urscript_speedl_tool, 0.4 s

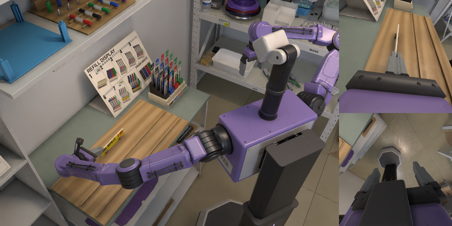R 373 968 1179, 0 100 0, 90 0 43, 94. L -344 1204 884, 48 49 73, 84 0 -55, 3. Base. Camera 1265, -1 73 68, 100 1 0

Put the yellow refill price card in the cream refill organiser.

speedl(in_tool([0.000, 0.000, 0.000, 0.00, 0.00, 0.00]), a=5) # right
rq_move(0) # right
speedl(in_tool([0.025, 0.001, -0.013, 0.00, 0.00, 0.00]), a=5) # left
rq_move(255) # left
set_base([0.000, 0.000, 0.000])
